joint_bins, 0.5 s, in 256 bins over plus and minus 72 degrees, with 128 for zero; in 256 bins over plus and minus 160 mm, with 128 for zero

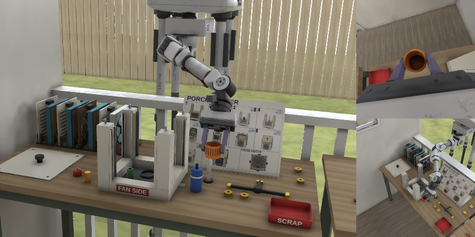R joints -1 104 -118 60 -104 54 73, 979 297 212, 67 0 -74, -1 -100 -1, 51. Torso joints 670. Base. Camera 2147 493 658, -93 -25 -29, -27 96 3

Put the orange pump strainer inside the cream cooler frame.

167 137 153 176 116 141 135 110 129 128 128 128
